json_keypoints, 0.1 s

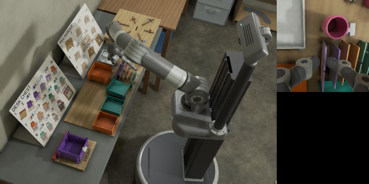R 481 -376 74, -15 4 -99, -95 27 16, 11, tips 0 -18 176, 30 124 157, 0 16 178, -30 125 157. Base. Camera 458 1107 1608, -6 -63 -77, -100 -3 9
{"arm": {"points": [499.3, -380.8, 192.8, 495.9, -379.9, 71.8, 466.1, -371.6, 76.8], "thumb": [0.0, -18.4, 175.5], "index": [30.3, 124.3, 156.7], "middle": [0.0, 16.3, 177.8], "ring": [-30.3, 124.8, 156.8]}, "base": [0.0, 0.0, 0.000]}

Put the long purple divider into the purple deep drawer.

{"arm": {"points": [504.1, -382.1, 186.7, 500.9, -381.3, 65.7, 470.9, -372.9, 70.6], "thumb": [0.0, -18.8, 175.7], "index": [30.3, 124.4, 156.6], "middle": [0.0, 16.6, 177.9], "ring": [-30.3, 125.0, 156.4]}}
